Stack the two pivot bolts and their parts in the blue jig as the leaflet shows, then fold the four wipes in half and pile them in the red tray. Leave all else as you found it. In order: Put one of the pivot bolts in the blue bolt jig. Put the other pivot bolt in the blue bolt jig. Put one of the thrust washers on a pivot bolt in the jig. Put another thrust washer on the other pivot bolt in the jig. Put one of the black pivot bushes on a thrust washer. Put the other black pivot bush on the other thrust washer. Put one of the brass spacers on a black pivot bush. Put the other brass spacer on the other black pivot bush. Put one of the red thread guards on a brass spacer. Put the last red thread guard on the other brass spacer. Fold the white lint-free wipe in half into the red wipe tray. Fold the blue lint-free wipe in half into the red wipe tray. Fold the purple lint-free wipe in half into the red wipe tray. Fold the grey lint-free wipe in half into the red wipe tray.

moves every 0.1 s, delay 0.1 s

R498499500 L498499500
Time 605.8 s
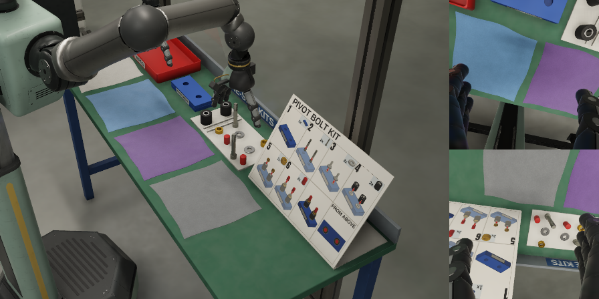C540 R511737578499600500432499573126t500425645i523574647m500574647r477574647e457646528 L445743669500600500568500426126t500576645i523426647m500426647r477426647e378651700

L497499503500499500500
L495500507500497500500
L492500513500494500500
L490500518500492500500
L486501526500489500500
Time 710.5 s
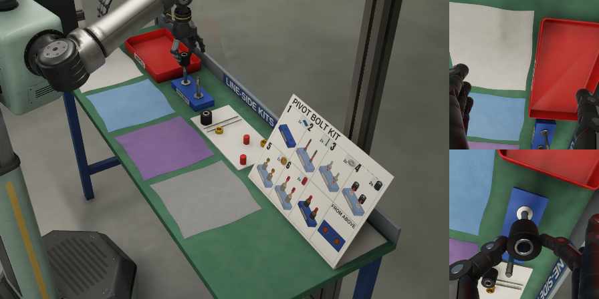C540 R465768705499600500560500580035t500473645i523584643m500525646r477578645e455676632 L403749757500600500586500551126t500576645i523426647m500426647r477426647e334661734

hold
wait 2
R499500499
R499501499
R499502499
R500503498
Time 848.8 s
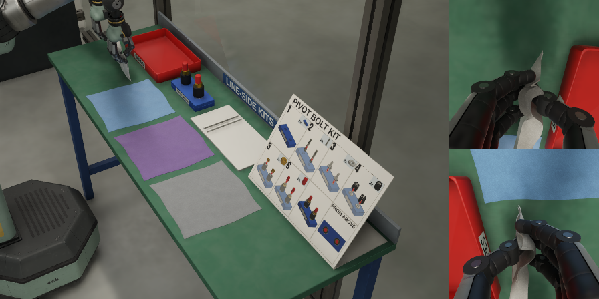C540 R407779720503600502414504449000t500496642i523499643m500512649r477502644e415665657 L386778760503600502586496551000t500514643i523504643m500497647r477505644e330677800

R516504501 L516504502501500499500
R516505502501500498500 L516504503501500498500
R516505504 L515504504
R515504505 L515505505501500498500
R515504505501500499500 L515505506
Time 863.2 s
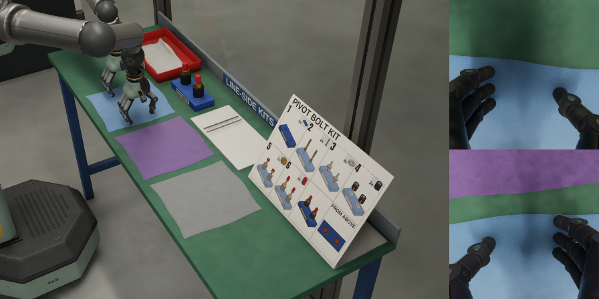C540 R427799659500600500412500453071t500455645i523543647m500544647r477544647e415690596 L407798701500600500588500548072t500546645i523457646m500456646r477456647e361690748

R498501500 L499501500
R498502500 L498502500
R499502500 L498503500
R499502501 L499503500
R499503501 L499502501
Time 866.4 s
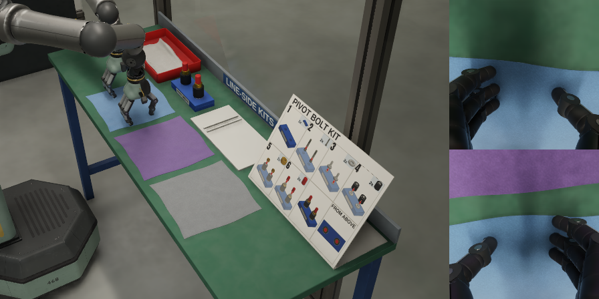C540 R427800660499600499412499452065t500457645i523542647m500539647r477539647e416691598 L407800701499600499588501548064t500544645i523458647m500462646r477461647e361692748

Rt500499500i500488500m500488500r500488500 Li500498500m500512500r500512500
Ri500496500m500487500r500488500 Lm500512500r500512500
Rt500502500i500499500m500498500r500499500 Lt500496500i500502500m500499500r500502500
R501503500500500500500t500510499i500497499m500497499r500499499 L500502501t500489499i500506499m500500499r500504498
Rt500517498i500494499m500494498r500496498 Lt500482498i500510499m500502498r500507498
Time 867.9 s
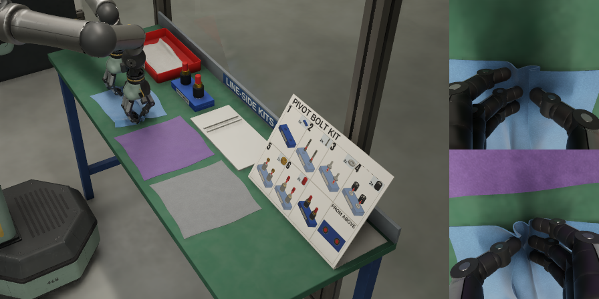C540 R426801660498600499412498452006t500488640i523518644m500512644r477512644e416691598 L406800701498600499588502548006t500515640i523476645m500492644r477489644e361692747

Rt500500501m500498500 Li500510499m500504500
R501503500t500498502i500498501m500499501r500498501 Lt500499500
Rt500496502i500499501m500500501r500499501 Lt500502502i500508500m500501501r500501501
Rt500496502i500500501m500501501r500500501 Lt500504502i500507500m500499501r500500501
Rt500496502m500501501 Lt500505502i500506500m500499501r500499501
Rt500496502i500500501r500500501 L502503503t500505502i500506500m500499501
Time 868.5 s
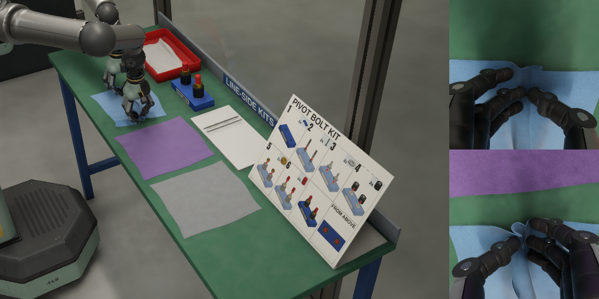C540 R426801659498600499412498452005t500487642i523516645m500510645r477510645e416691598 L406800700497600499588503548000t500513641i523478646m500495644r477493645e361692747

Rt500496502m500502501 Lt500505502m500499501
Rr500500501 Lt500505502i500506500m500499501r500498501
Rm500501501 Lt500505502i500505500m500499501
Rt500496501 Lt500505502
Lt500505502
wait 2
Rt500500501r500499500 Lt500503501i500506499
R501503500t500506498i500496499m500497499r500496499 L501503502t500497499i500510498m500503499r500503499
Rt500513495i500492498m500493498r500492498 Lt500490496i500513497m500507497r500507497
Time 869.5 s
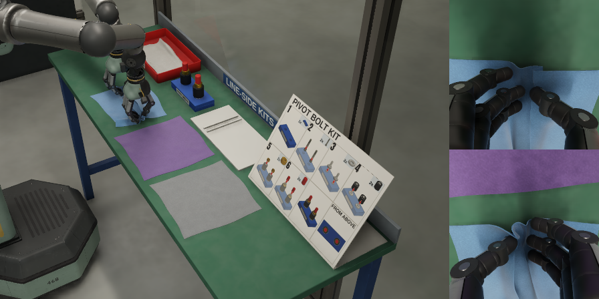C540 R426801660498600499412498452010t500483644i523517646m500510646r477510646e416691598 L406800701498600499588502548004t500516643i523477647m500494646r477492646e361692747

R500502500t500518492i500489497m500491497r500489496 L502502502t500485494i500516496m500509496r500509496
Rm500492497 Li500516496
Ri500494498m500491497r500491497 L500501502t500490496i500511497m500508497r500505499
Rt500512494i500496499m500490497r500492497 Li500507499m500510497r500504500
Lt500491496
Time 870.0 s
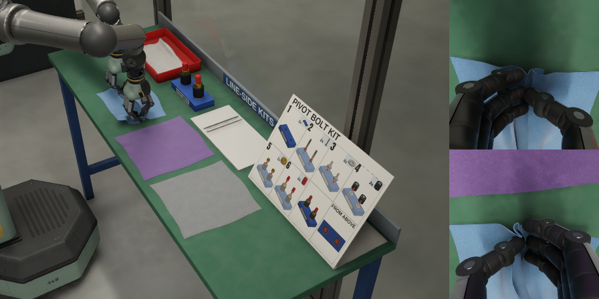C540 R427801660498600499412498452000t500491641i523506643m500509645r477505644e416691598 L407800701498600499588502548000t500508640i523492643m500496645r477501642e361692747

R500502500r500493497 L498502501t500491496m500512496r500503499
Rr500493498 Lt500490496i500503499
Rt500512494i500499500m500489497 Li500503499r500502500
Lm500512495
Rr500493497 Lt500489495i500503499m500513495r500502500
Rt500513494
Ri500499500
Rr500492497 Lm500514495
Rm500488496 Lr500501500
R500502500 Lt500488494i500503499
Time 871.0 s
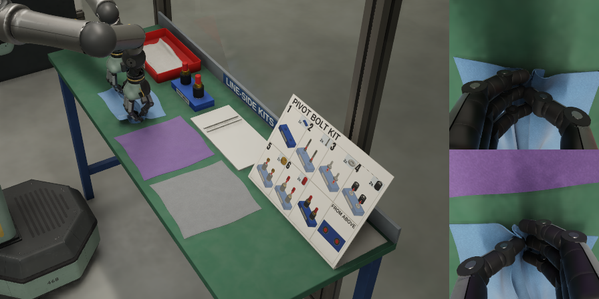C540 R426801660498600500412498452000t500491642i523503643m500509646r477504645e416691598 L407800701499600499588501548000t500507641i523497643m500496647r477506642e361692747

R500501500t500513493i500499500 L499501501e500506500
R500499500e500506497 L499500501r500501499e500507502
R500497500t500514493 L498498500e500504501
R499494499500500499500i500499500 L498495500500500499500m500515493r500501499e499500501
R498491500m500487496r500495498 L498492500r500501500e500497502
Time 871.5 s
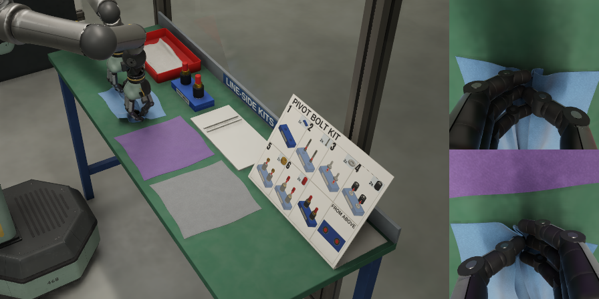C540 R427800660498600499412498452000t500492642i523502643m500509646r477500644e415693597 L407799701498600499588502548000t500506641i523499643m500495648r477507642e361693748

R498490501 L498490500m500516493e499498500
R498491501500500499500i500499500m500486495r500497499 L498491500i500501500e500496500
R499493500t500513494 L499493500e500498499
Ri500499500 L499497500501500500500t500488494i500501500e501500497
Rt500513493i500499499m500485494 Lr500501500
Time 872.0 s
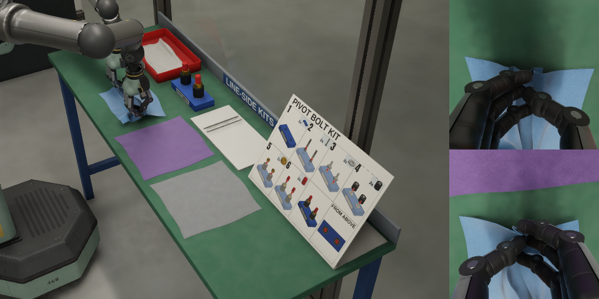C540 R427796660500600500412500452000t500493642i523501643m500509647r477495642e415691595 L407795701499600499588501548000t500506641i523500642m500495648r477508642e361691750

Rt500514493i500498500r500499500 Lm500512493r500499500
Rm500484494 Lt500492496i500499501m500510494r500497501
Ri500499500 Lt500497498i500497502m500507496r500494502
Rt500506496i500505501m500491496r500506502 Lt500503500i500492503m500501498r500489504
Rt500489501i500520504m500507499r500522505 Lt500517503i500480504m500488500r500481504
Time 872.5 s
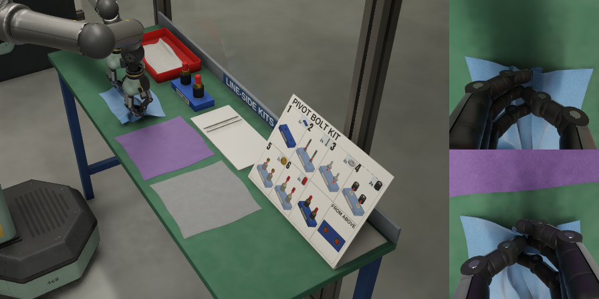C540 R427796660500600500412500452000t500494643i523500643m500510648r477494642e415691595 L407795701499600500588501548000t500506641i523499644m500494647r477504643e361691749

Rt500474503i500529504m500520500r500536505 Lt500526503i500472502m500473500r500471503
R499500500500500501500t500471503m500519500r500529503 Lt500527502i500479501m500477500r500470501
Ri500518500m500518499r500519500 Lt500519501i500484500m500482499r500478500
Rt500489500m500510500r500510500 Li500491500r500488500
Rm500506500r500506500
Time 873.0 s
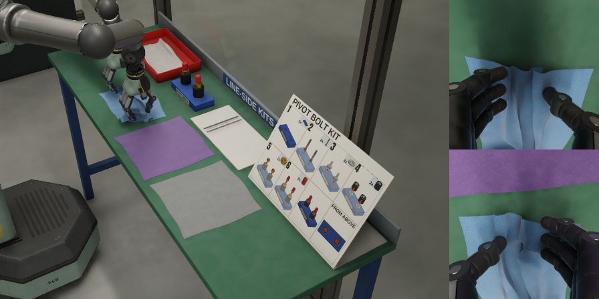C540 R427796660499600500412499452045t500467645i523531647m500530647r477529647e415691595 L407795701499600500588501548048t500534644i523470647m500468647r477469646e361691749

Ri500502500 Lt500501501m500499500
hold
hold
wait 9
R499502502t500497500i500502500m500502500r500503500 L500503500t500502500i500497500m500498500r500497500
R500505503i500503500 L501506500
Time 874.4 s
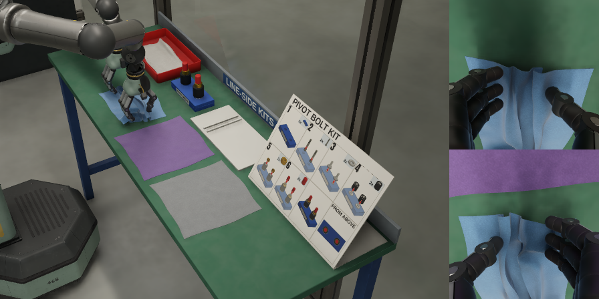C540 R427796660499600500412499452052t500465645i523534646m500534647r477534647e415691596 L407795701499600500588501548052t500536645i523466646m500466647r477466647e361691749

R502506503m500502500 L501507501i500498500m500498500
R502506503499500500500 L501506501
R500504502 L500503500
hold
hold
